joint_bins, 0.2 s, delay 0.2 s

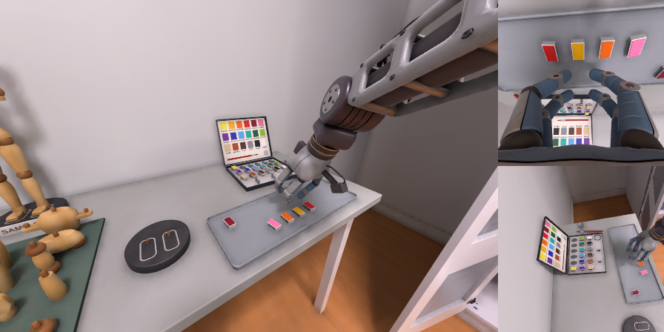R joints -23 -3 117 16 44 -125, 702 231 58, 28 33 -90, -75 66 0, 25, tips 18 -21 147, 18 21 147, -18 20 146, -18 -20 146. Torso joints 26. Base. Head 18 24. Camera 300 219 303, 87 29 -40, 31 -95 0

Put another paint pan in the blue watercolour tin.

128 128 128 128 128 128 51 128 128 128 128 128 128 128 128 128 128 128 128 128 128 128 128 128 128
